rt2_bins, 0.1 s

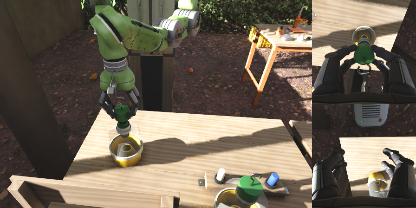R 305 -99 1000, 0 0 -100, 0 100 0, 91, tips 18 -54 147, 18 53 147, -18 54 147, -18 -54 147. L 551 -20 1068, 0 0 -100, 8 -100 1, 30, tips 19 23 146, 18 -23 146, -18 -24 146, -18 24 146. Base. Camera 1006 135 1447, -80 -8 -60, -10 100 -1

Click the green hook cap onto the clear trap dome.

0 128 128 128 128 128 128 70 128 128 128 128 128 128 128 128 128 128 128 128 128 128 126 128 128 128 225 128 128 128 128 128 128 128 128 128 128 128 128 128 128 128
